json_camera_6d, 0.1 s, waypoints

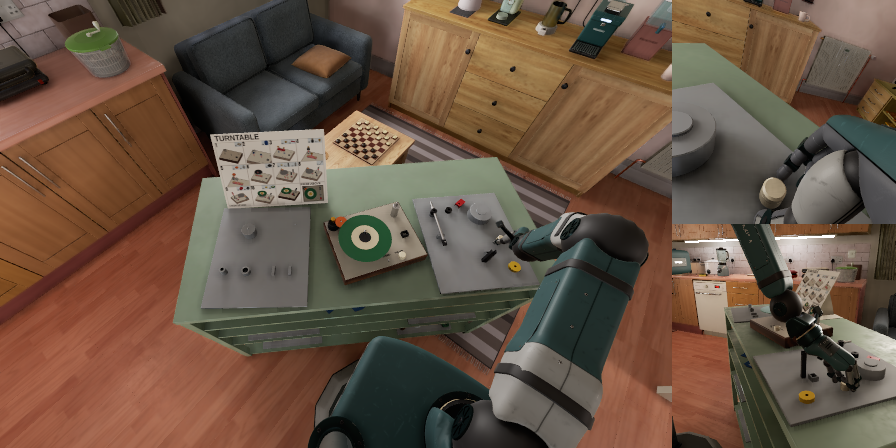R 596 54 1001, -16 21 97, 90 -36 23, 22, tips 15 21 124, 15 72 125, 6 44 74. Base. Head 32 58. Camera 903, 0 -53 -85
{"arm": {"position": [0.596, 0.054, 1.001], "rotation": [-0.399, -0.908, 0.126, 0.903, -0.364, 0.230], "gripper": 0.022, "thumb": [0.015, 0.021, 0.124], "index": [0.015, 0.072, 0.125], "middle": [0.006, 0.044, 0.074]}, "base": [0.000, 0.000, 0.000], "head": [0.558, 1.012]}

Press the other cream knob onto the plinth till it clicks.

{"arm": {"position": [0.596, 0.054, 1.001], "rotation": [-0.399, -0.908, 0.126, 0.903, -0.365, 0.225], "gripper": 0.017, "thumb": [0.015, 0.026, 0.124], "index": [0.015, 0.067, 0.125], "middle": [0.006, 0.044, 0.074]}, "base": [0.000, 0.000, 0.001], "head": [0.561, 1.012]}
